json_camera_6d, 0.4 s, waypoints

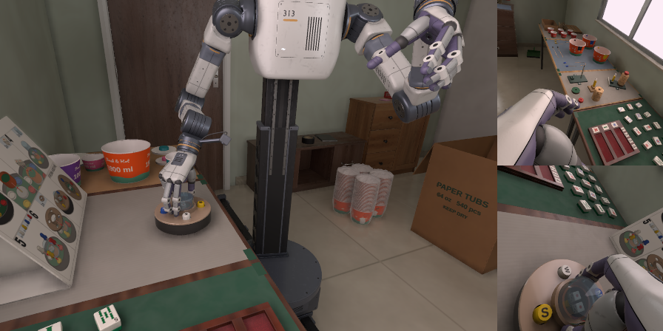R -178 103 780, -3 94 35, -37 31 -87, 62, tips 14 11 124, 23 89 128, 6 87 126, -10 43 56, -22 42 51. L 243 -160 467, -73 68 5, -31 -40 86, 96, tips 15 12 123, 21 -106 124, 4 -106 125, -13 -107 122, -28 -104 102. Base. Camera 1200, 3 -93 -36
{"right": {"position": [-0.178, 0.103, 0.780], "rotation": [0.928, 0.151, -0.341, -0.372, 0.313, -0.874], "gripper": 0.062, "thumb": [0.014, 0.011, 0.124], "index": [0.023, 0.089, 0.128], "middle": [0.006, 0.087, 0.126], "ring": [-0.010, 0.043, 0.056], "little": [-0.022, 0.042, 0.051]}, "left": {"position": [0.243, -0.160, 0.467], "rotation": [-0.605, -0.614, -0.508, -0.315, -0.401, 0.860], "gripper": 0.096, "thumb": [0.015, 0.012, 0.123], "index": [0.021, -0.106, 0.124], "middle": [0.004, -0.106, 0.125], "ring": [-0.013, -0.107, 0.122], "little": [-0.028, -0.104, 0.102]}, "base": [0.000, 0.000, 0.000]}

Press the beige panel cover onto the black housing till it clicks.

{"right": {"position": [-0.179, 0.109, 0.783], "rotation": [0.927, 0.161, -0.338, -0.374, 0.331, -0.866], "gripper": 0.047, "thumb": [0.016, 0.041, 0.119], "index": [0.023, 0.083, 0.129], "middle": [0.006, 0.067, 0.122], "ring": [-0.010, 0.043, 0.056], "little": [-0.021, 0.042, 0.051]}, "left": {"position": [0.241, -0.157, 0.463], "rotation": [-0.606, -0.610, -0.510, -0.315, -0.405, 0.858], "gripper": 0.096, "thumb": [0.015, 0.012, 0.123], "index": [0.021, -0.106, 0.124], "middle": [0.004, -0.106, 0.125], "ring": [-0.013, -0.107, 0.122], "little": [-0.028, -0.104, 0.102]}, "base": [0.000, 0.000, 0.000]}
